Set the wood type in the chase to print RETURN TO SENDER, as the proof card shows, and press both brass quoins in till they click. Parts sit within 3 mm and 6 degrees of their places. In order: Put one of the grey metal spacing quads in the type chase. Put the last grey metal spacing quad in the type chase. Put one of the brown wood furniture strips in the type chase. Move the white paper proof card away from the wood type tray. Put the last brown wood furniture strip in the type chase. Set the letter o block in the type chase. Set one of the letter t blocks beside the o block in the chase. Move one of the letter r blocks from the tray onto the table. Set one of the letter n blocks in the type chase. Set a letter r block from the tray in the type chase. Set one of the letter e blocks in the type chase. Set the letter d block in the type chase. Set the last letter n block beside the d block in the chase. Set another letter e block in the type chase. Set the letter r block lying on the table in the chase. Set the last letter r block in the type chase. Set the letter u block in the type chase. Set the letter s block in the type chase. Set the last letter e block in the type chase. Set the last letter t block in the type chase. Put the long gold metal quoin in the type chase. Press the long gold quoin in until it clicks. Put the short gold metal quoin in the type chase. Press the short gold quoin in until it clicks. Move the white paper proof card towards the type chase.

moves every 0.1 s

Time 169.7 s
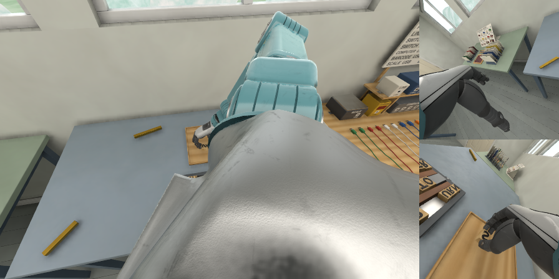C551 R491656371500600501400500491023t515528624i523566625m507566625e539543364 L380579195500600500594500466096t515512623i521394624m504394625e425578136 E430551

R509488453499462500500
R510492448499457500500
R511495447499456500500
R511496448499457500500
R510498449499457499500
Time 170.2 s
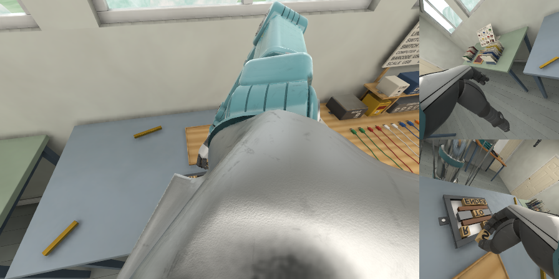C550 R496653344499600500434500425023t515528624i523566625m507566625e536539365 L380579195500600500594500466096t515512623i521394624m504394625e425578136 E430551

R510499451499459499500
R509501455499462500500
R509502457499464500500
R509505458500465500500i500495499
R508507461501466500500e518546487
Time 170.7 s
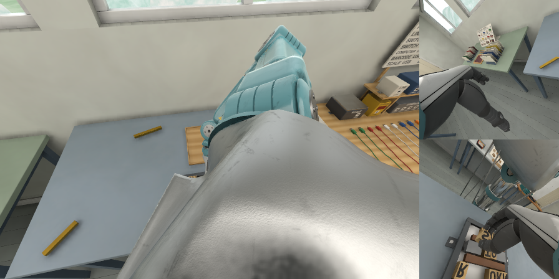C550 R501654320500600499496499400023t515528624i524566625m507566625e540550363 L380579195500600500594500466096t515512623i521394624m504394625e425578136 E430551

R505509471501474500500e511540488
R502510482501483500500
R501507492500492500500
hold
R501500500
hold
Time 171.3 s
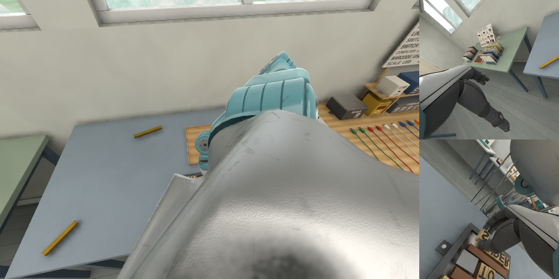C550 R502657313500600500518500402023t515528624i524566625m507566625e543563359 L380579195500600500594500466096t515512623i521394624m504394625e425578136 E430551

hold
hold
hold
R501501500
R502501500
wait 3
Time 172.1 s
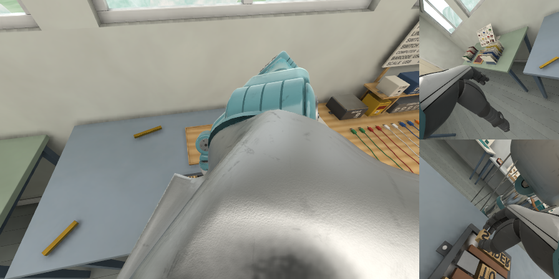C550 R502657313500600500517500402023t515528624i524566625m507566625e543563359 L380579195500600500594500466096t515512623i521394624m504394625e425578136 E430551

R499507500
R499515499
R500517499
R499514500
R498509500
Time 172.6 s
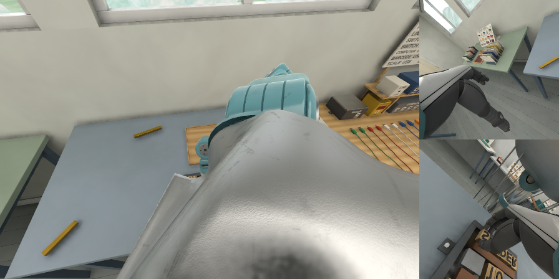C550 R502664313500600500517500402023t515528624i524566625m507566625e544569356 L380579195500600500594500466096t515512623i521394624m504394625e425578136 E430551

R498504499t501510497i499496499m499494498
R498502499t500503499i500499499m500498499
Rt500499500i500501500m500501500
Rt500499500i500501500
Rt499498500i500502500m500502500
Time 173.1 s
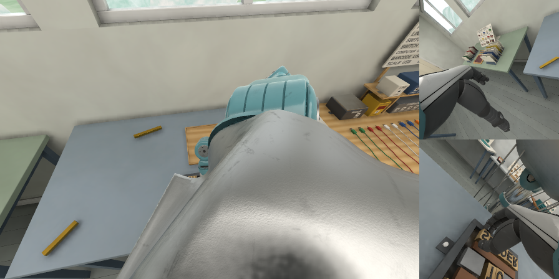C550 R501664313500600500518500402026t516526624i524568625m507567625e544571356 L380579195500600500594500466096t515512623i521394624m504394625e425578136 E430551

Rt499497500i500502500m500502500
Rt499496500i500503500m500504500
Rt499495500i500502500m500503500
Ri500501500
R500498500
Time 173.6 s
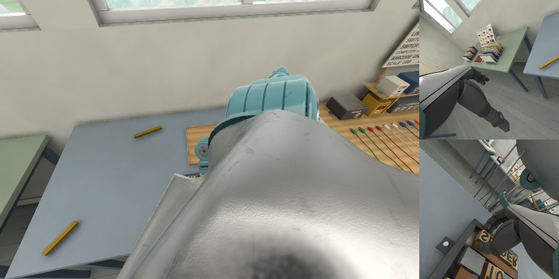C550 R501664313500600500518500402034t515522624i524571625m507571625e544571356 L380579195500600500594500466096t515512623i521394624m504394625e425578136 E430551

R500495500t500498500
R500489500t500500501
R501484499t500501500
R504482507500507500500t500501500i500501500m500501500
R508484521499519500500
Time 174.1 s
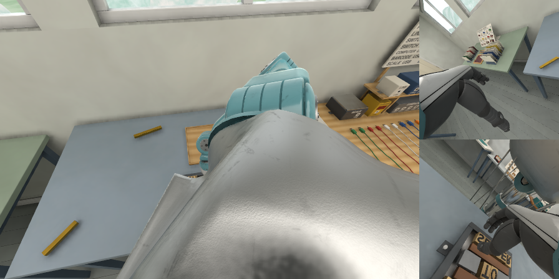C550 R502657315500600500510500401034t515522624i524571625m507572625e543563359 L380579195500600500594500466096t515512623i521394624m504394625e425578136 E430551

R510486531499527500500t500499500
R509491532500526500500
R508495530501523500500m499500500
R509497528500523500500
R509497528500523500500
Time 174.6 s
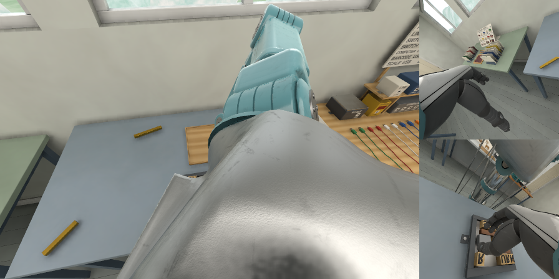C550 R508654331500600500465500406036t515521624i524572625m506572625e535540365 L380579195500600500594500466096t515512623i521394624m504394625e425578136 E430551

R510497530500525500500
R511497534500529500500
R511498536500531500500
R513498542500536500500
R517498551501543500500
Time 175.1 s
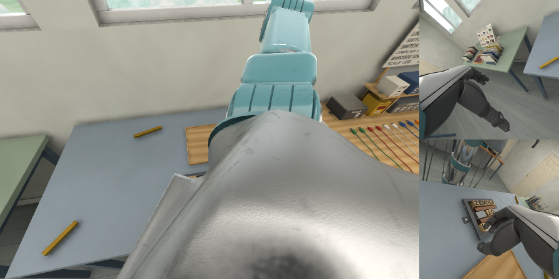C550 R514652351500600499420500440036t515521624i524572625m506572625e538534364 L380579195500600500594500466096t515512623i521394624m504394625e425578136 E430551

R519499557501548500500
R519501558501549500500
R518502558500549500500
R518503558500549500500
R518505556501549500500
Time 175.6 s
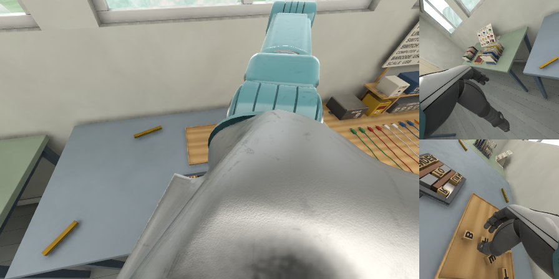C550 R524653382501600499403501524036t515521624i524572625m506572625e541536363 L380579195500600500594500466096t515512623i521394624m504394625e425578136 E430551

R518507553501547500500
R514508543501537501500
R509510528500525501500
R504509514500514500500
R500504505500506500500
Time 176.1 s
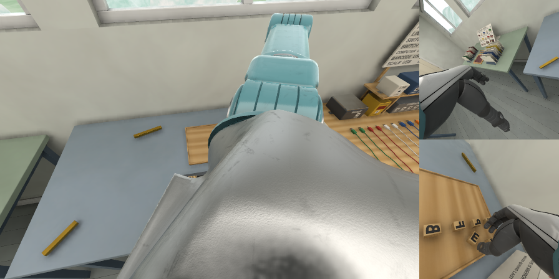C551 R530657398500600500426500567036t515521624i524572625m506572625e541541363 L380579195500600500594500466096t515512623i521394624m504394625e425578136 E430551

hold
hold
hold
hold
R500502499
R498512497
